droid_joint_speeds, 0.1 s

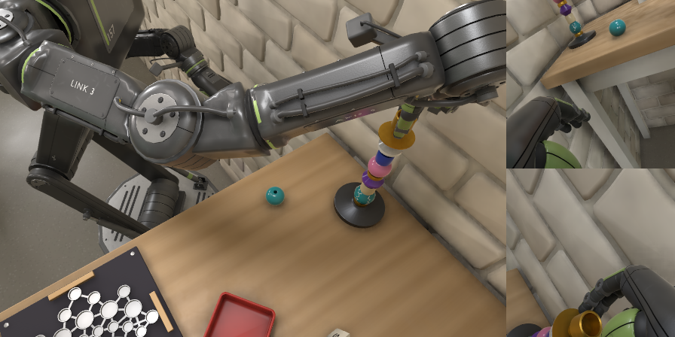R joints 94 29 -58 41 96 -93 -51, 622 -237 1165, -1 -1 -100, 40 92 -1, 24, tips 16 25 125, 24 65 126, 7 64 125, -10 42 56, -22 41 51. L joints -25 3 -30 136 -1 -59 1, 289 -6 862, 16 -28 -95, -87 41 -27, 96, tips 15 12 123, 21 -106 124, 4 -106 125, -13 -107 122, -28 -104 102. Torso joints 460. Base. Camera 435 -613 1553, -6 56 -83, 99 11 1

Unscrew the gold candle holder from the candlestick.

[-0.05, 0.51, -0.31, 1.21, -0.25, 0.66, 1.78, 0.68, -0.004, -0.026, 0.002, -0.001, 0.025, 0.002, 0.000, 0.022, 0.001, 0.000, 0.000, 0.000, 0.000, 0.000, 0.000, 0.01, -0.02, -0.02, 0.09, -0.03, -0.11, 0.00, 0.00, 0.000, 0.000, 0.000, 0.000, 0.000, 0.000, 0.000, 0.000, 0.000, 0.000, 0.000, 0.000, 0.000, 0.000, 0.000, -0.029, 0.000, 0.000, 0.00]
